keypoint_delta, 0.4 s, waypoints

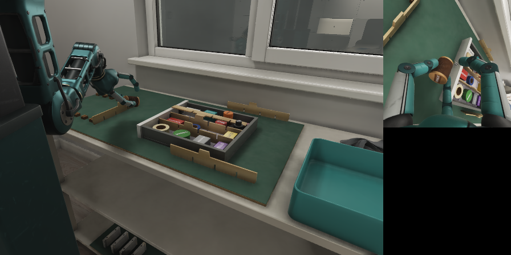R -226 290 861, 57 65 50, 81 -35 -46, 47, tips 0 -30 152, 31 18 153, -26 15 155. Base. Camera 407, 0 43 90, 100 -1 0

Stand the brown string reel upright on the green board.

R552462528418554423402592439t500505498i500500500m507496498 B500500500
